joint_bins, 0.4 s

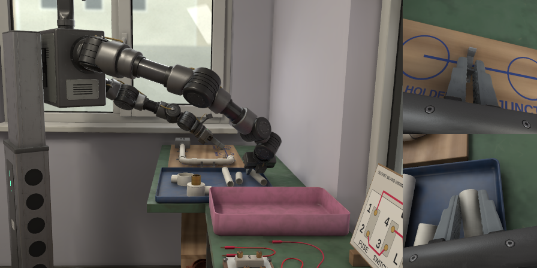R joints 70 53 -116 49 -8 55 -125, 595 -467 25, 31 71 -64, 92 -40 0, 23. L joints 58 -1 -74 39 -14 -17 -118, 773 -39 32, 69 -43 -57, -53 -85 0, 10. Torso joints 746. Base. Camera -472 -1661 437, 56 81 -17, 82 -57 2

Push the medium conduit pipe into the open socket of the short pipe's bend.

154 137 126 171 113 96 137 0 128 127 128 127 128 129 128 0 128 128 128 128
